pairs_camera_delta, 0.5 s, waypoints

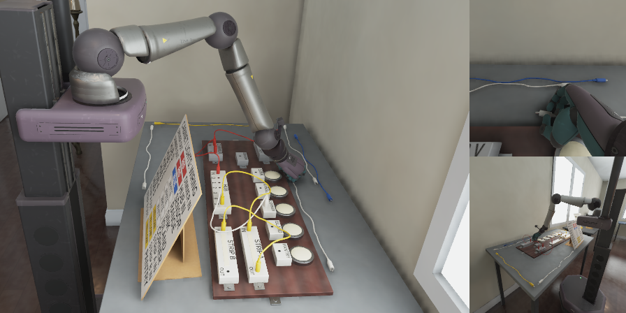R 195 63 1449, -8 49 87, 95 29 -8, 1, tips 18 34 106, 18 57 108, 6 43 68, -9 40 60, -20 39 55. Base. Camera 1510, 6 -89 -46

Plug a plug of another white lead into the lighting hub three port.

position x=+34 y=-28 z=+30 rotation rx=-0.9 ry=-0.4 rz=-9.7 grip=-1 thumb thumb_x=+0 thumb_y=+4 thumb_z=-1 index index_x=+1 index_y=-5 index_z=-2 middle middle_x=+0 middle_y=+1 middle_z=-3 ring ring_x=-1 ring_y=+1 ring_z=-3 little little_x=+0 little_y=+1 little_z=-2 | base forward=+0 left=+0 turn_left=+0.0
